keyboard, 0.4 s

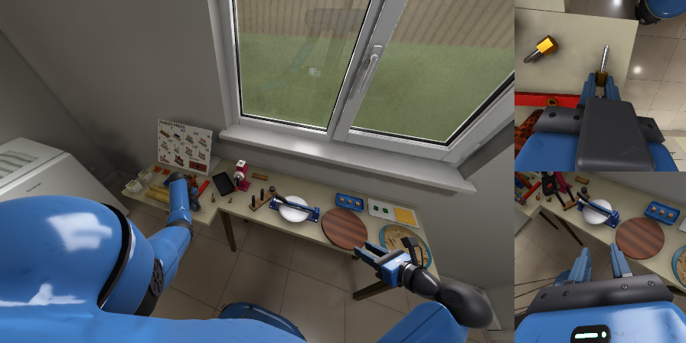R 348 579 206, -29 65 71, 92 0 38, 36. L -341 830 520, 16 98 -8, -44 0 -90, 20. Base. Camera 858, 0 72 69, 100 0 0

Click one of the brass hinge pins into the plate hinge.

L> d57 r32 s10 q6 x19
